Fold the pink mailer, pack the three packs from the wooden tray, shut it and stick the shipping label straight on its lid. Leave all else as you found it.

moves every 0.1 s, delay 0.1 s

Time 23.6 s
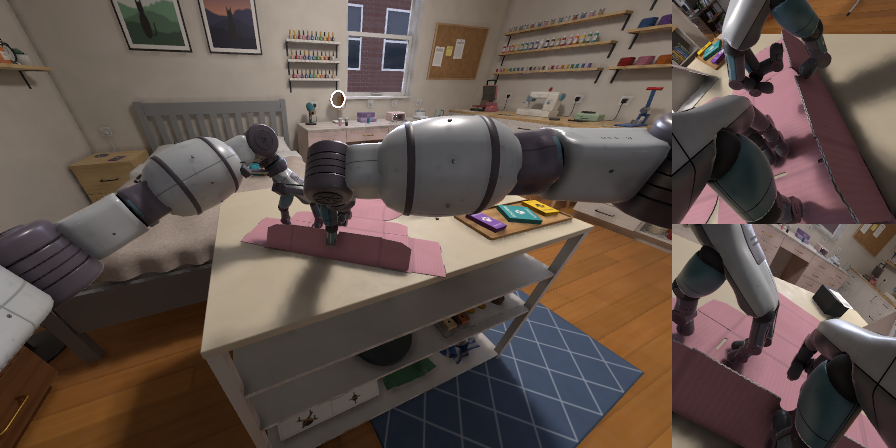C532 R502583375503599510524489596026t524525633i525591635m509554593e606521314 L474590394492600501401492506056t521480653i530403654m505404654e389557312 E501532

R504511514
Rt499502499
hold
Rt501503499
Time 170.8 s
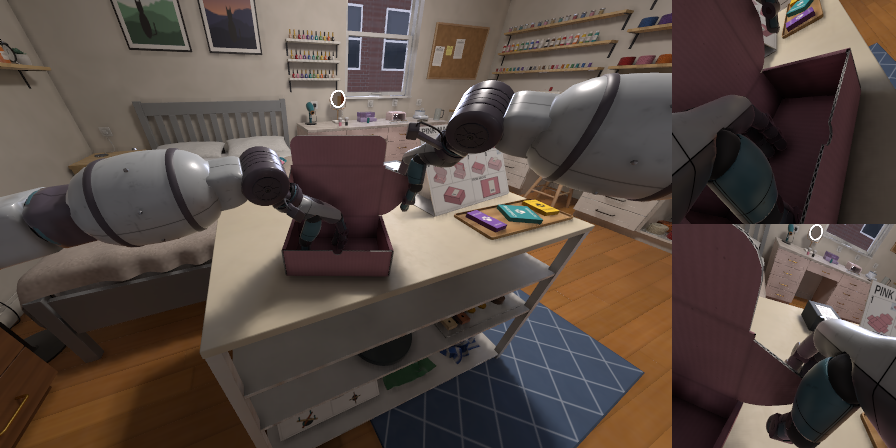C532 R543562384483598509501491600039t522528653i530588655m506588655e645522283 L492590365500600501426501432082t521494653i530391655m506391654e369544299 E501532

R500503502 Lt501498500i500500499
R501505494
R502509483
R502510477500500501500
R500511475 Li500500501
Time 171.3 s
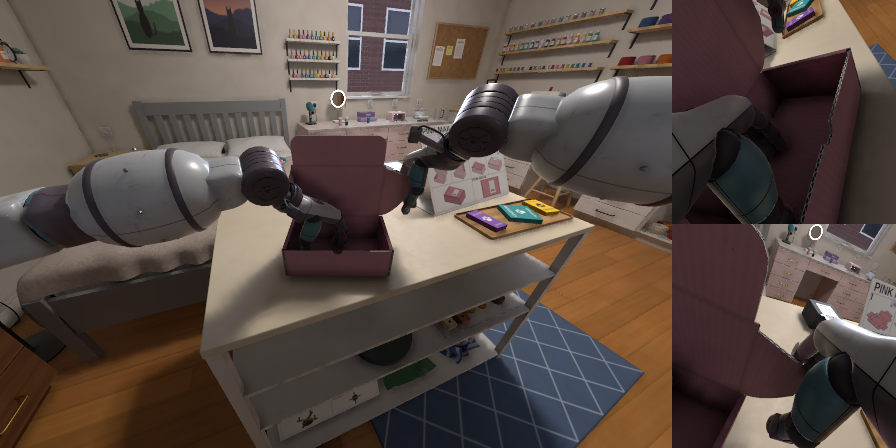C532 R544563381483598509501491600039t522528653i530588655m506588655e647523281 L492590365500600501426501432083t521494653i530391654m506391654e369544299 E501532

R496511475501499502500e512505485 L498519500
R490511476503499503500e510506487 Lt501497501
R486511480508499503500e509509489
R483509484512499503500i500497499e506509492
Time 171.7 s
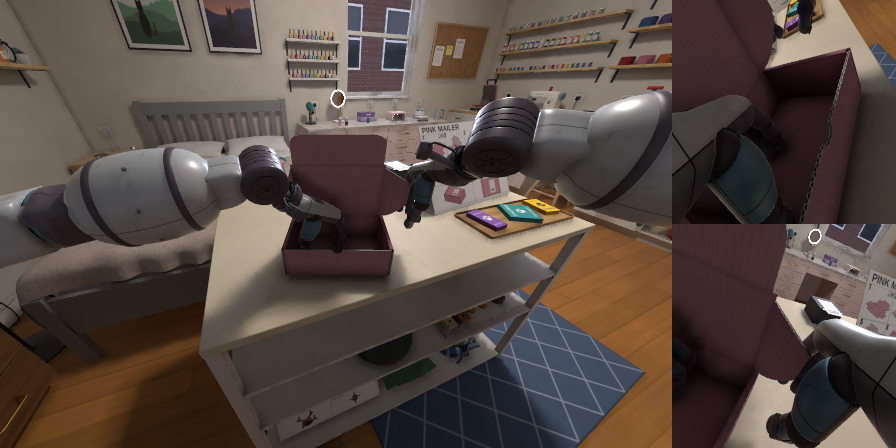C532 R542567369480597512500488599041t522528653i530590655m506588655e652525275 L492590365500600501426501432083t521494653i530391655m506391654e369544299 E501532

R480509489515500501500i500496499
R478504495516500498500
R477502500516501495500i500496499
R476498504516503493500 Lt502497500i500500499
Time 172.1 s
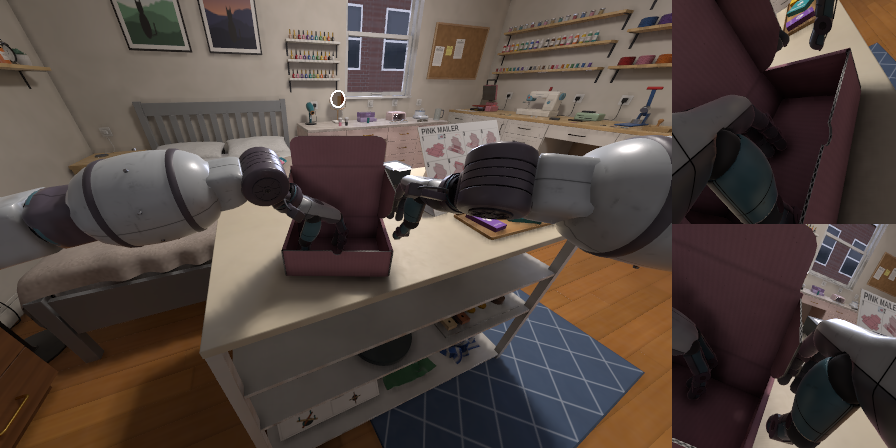C532 R535569365479592532501468595040t522528653i529589655m506588655e653530275 L492590365500600501426501432082t521493653i530391655m506391655e369544299 E501532

R476499508516504492500e477503531
R474502511517504491500i501500500e474503534 Lm500500501
R474504515516504492500t513504501
R473505520515505493500t517504501i501502501 Lt504494501
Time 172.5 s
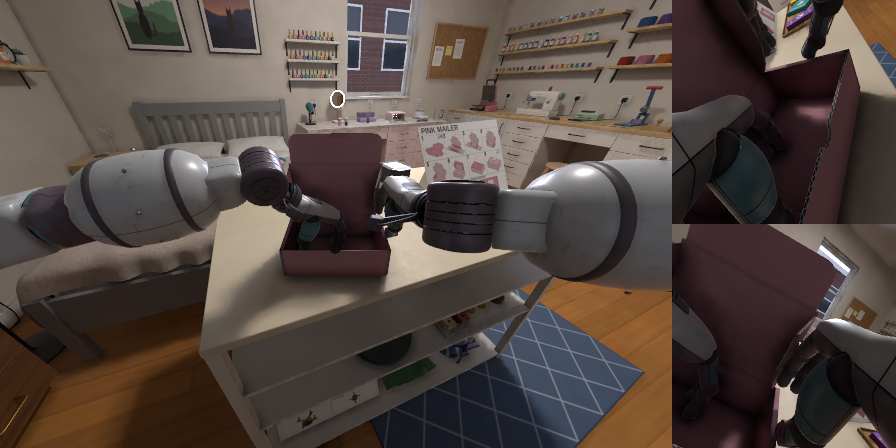C532 R528567366489586550501449586041t510525652i529585654m506588655e645531285 L492590366500600502427501432084t520496653i530391654m505393654e368544299 E501532

R475507525511504496500t520505501 Lt505492502i500500501m502497502
R478509528507503499500t523506501i501503501e473507526 Lt508491502m502496502
R483509523t525503502 Lt509489502m502495502
R493506514502501500500t506499501 Lt510488501m502495501
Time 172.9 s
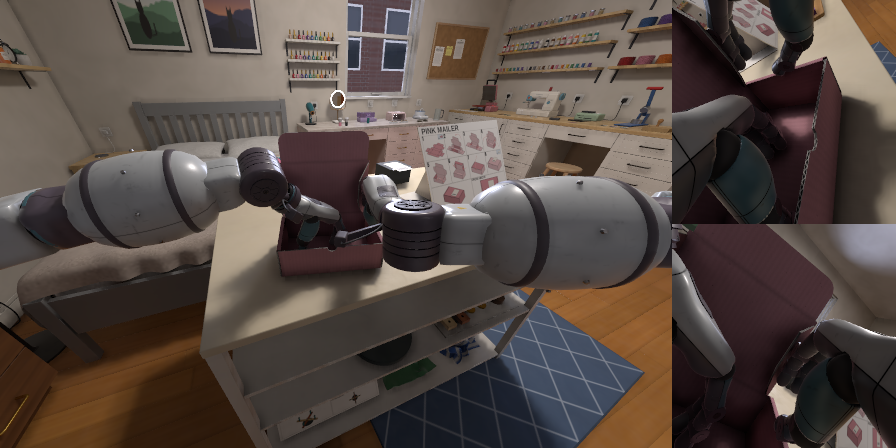C532 R520568375499575566499434575036t521530652i530587655m506588654e634534297 L491590366500600502427501432086t516498653i530390655m505393654e369544299 E501532

Rt497497501 Lt510488501
Rt494497500i500502500 Lt511487501m501495501
Rt495498500
Rt497499500 Lt512486500i500502500
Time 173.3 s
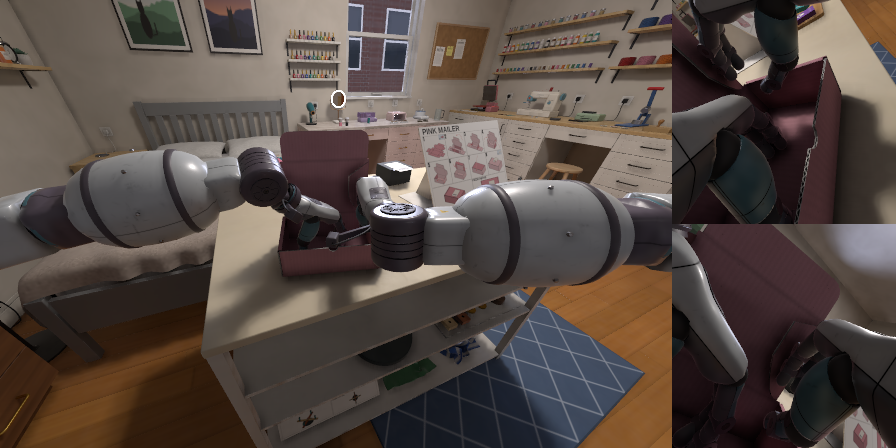C532 R518569378500574567500433574038t524529653i531587654m506588654e632535299 L491590366500600502426501432086t517497653i530390655m506392654e369544299 E501532

R504501498498500501500i499503501 Lt513485500
R509500490496499502500 Lt513485500i500503500m501495501
R513499483494498503500i500503501 Lt513485500
R515499480493497503500i500502500e521493479 Lt512485501
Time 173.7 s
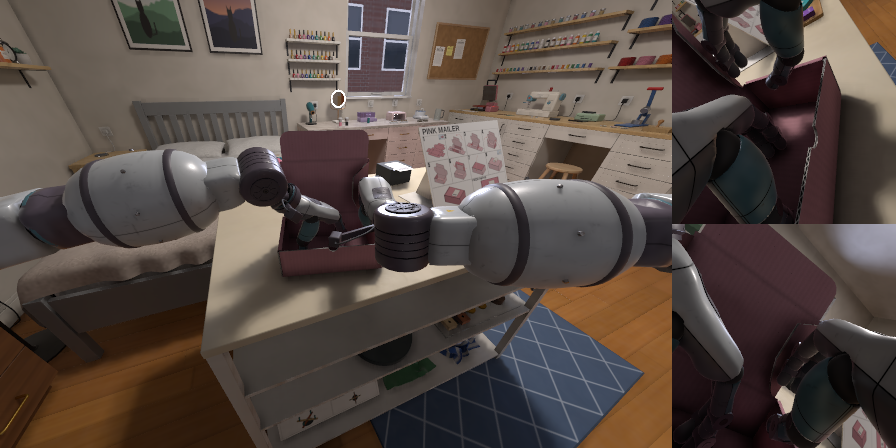C532 R519569377499575566500434575040t522528653i530588655m506588654e635535297 L491590366500600502426501433085t519496653i530390655m506391654e369544299 E501532

R517500483490497505500 Lt511485501i500503500m500495501
R520500488486496506500
R522501493484496508500i500499500 Lm500496501
R524503496483495508500t495500500i500498500
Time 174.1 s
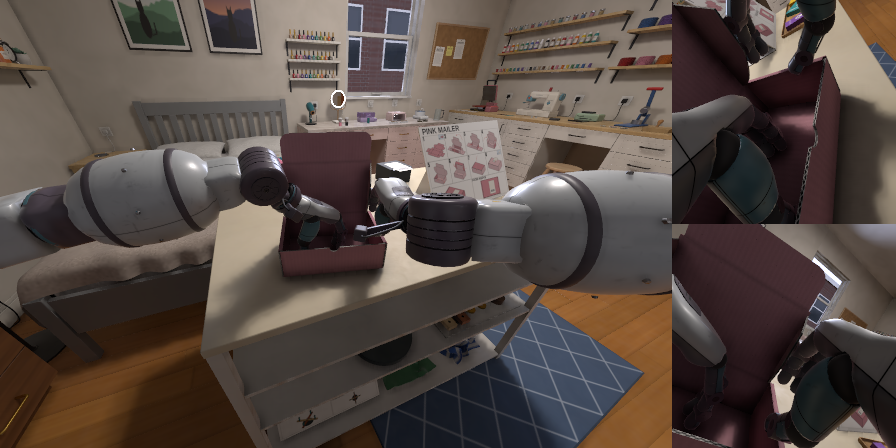C532 R525568368492582557501443582041t524528653i529590655m506588654e644532287 L492590365500600501426501433081t523492653i530391655m507390654e369544299 E501532

R524505498483496508500t492499500e523492469 Lm499499501
R525505501483497507500t488498500 Lt504493500i500499500m498501501
R525502506482498504500t485496500 Lt501496501m498503501
R526499512481499500500t484496499 Lt497501501m498505501
